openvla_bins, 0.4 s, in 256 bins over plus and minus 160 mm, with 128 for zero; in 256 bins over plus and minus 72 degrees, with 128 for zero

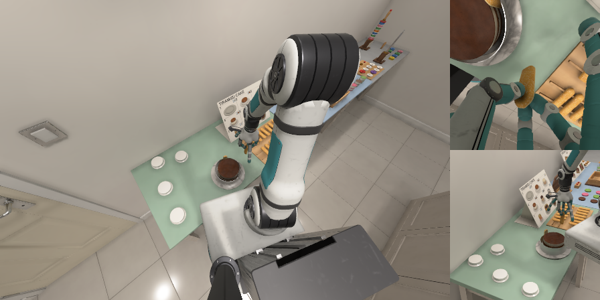R 126 -22 853, 2 55 83, 94 -29 17, 8, tips 0 -14 146, 91 -29 144, 7 10 146, -6 9 147, -93 -30 143. Base. Camera 888, 0 -54 -84

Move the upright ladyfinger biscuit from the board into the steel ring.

78 126 91 127 155 178 0 128 128 128 128 128 128 128 128 128 128 128 128 131 129 129 128 128 128
